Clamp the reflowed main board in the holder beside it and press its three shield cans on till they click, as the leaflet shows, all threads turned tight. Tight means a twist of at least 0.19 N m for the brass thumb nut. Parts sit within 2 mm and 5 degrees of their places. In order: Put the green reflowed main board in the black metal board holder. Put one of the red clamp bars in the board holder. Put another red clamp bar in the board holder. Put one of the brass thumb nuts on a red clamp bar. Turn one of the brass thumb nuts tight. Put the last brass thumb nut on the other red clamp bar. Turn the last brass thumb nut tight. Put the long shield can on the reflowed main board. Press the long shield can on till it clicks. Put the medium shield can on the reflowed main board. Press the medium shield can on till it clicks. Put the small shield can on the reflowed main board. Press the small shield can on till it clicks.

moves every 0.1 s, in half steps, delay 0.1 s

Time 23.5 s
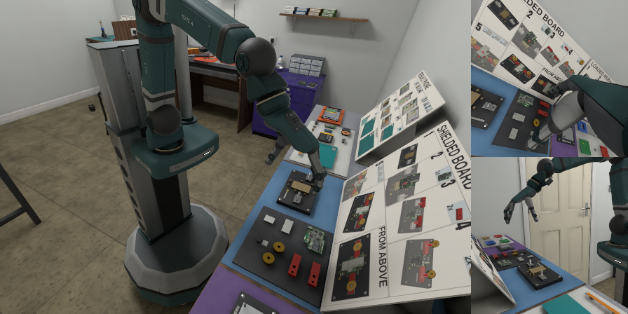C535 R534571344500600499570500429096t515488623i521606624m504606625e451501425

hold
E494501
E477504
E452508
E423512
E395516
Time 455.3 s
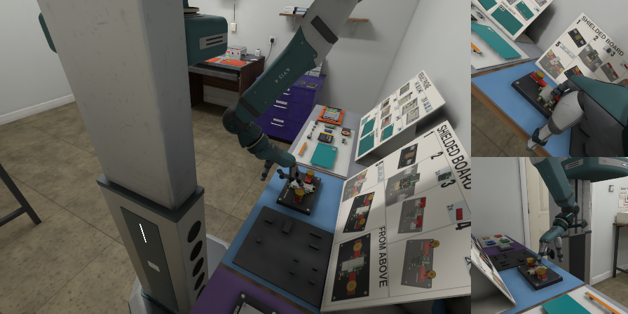C535 R541608380518598501592484463070t515488623i515603625m506543575e549486373

R500502500
hold
R500502500
R500504500
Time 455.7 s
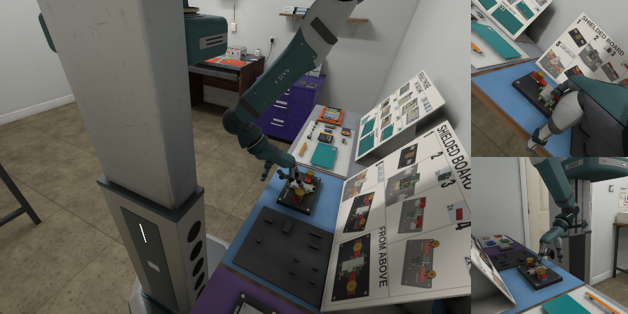C535 R541609380518598501592484463070t515488623i515603625m506543575e549486373

hold
hold
Ri500503499
hold
Ri500503499
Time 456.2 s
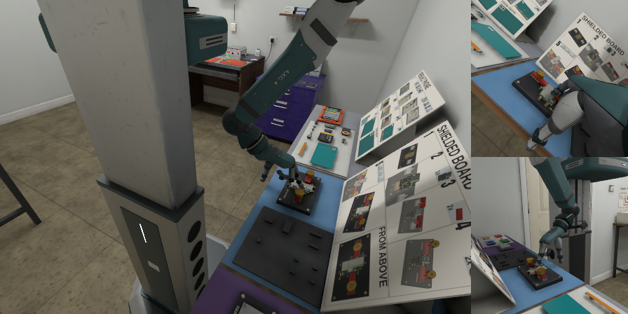C535 R541609380518598501592484463071t515488623i515604624m506543575e549487373

hold
Ri500501500
Ri500499500
hold
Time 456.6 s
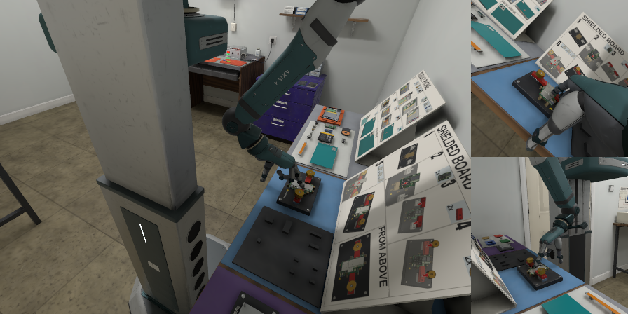C535 R541609380518598501592484463072t515488623i515606623m506543575e549487373

hold
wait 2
Ri500503499
R500502500
Ri500504499
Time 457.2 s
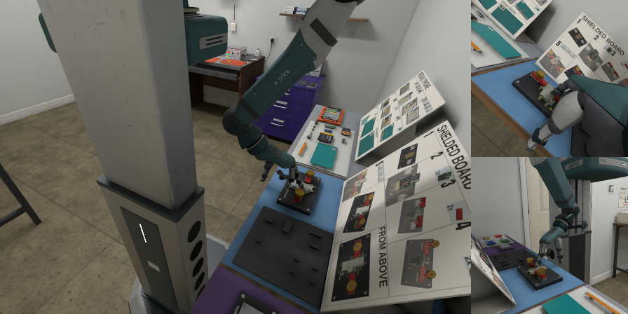C535 R541609380518598501592484463071t515488623i515604624m506543575e549487373

R499502498
hold
hold
hold
Ri500499500
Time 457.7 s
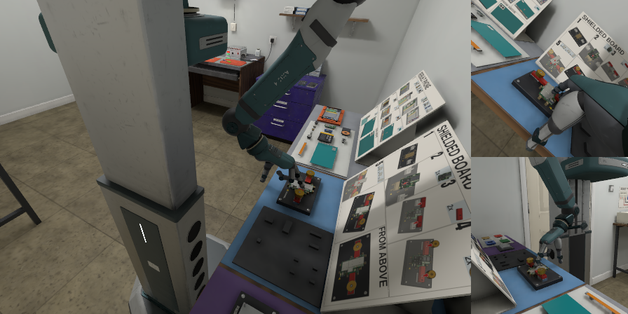C535 R541609380518598501592484463072t515488623i515607623m506543575e549487372

hold
Ri500499501
Ri500498501
Ri500497501
Ri500498501
